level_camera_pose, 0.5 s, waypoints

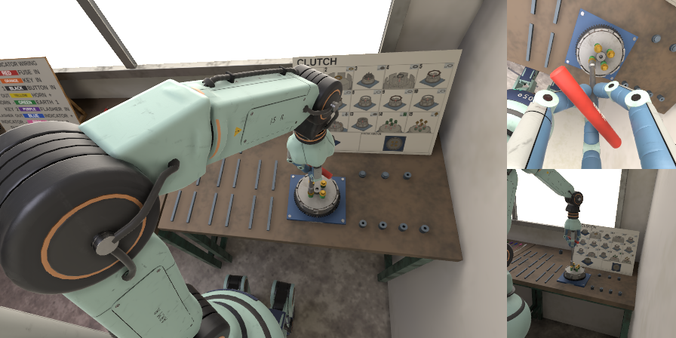R 30 586 308, 0 100 0, 96 0 -28, 5, tips 0 -9 146, 10 6 146, -9 5 146. Base. Camera 810, -16 87 47, 98 18 0
R508647327500600500596500472005t500500500i500500500m500500500 B500500500

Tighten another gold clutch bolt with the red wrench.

R508647327500600500567500574000t500509496i486493492m515492490
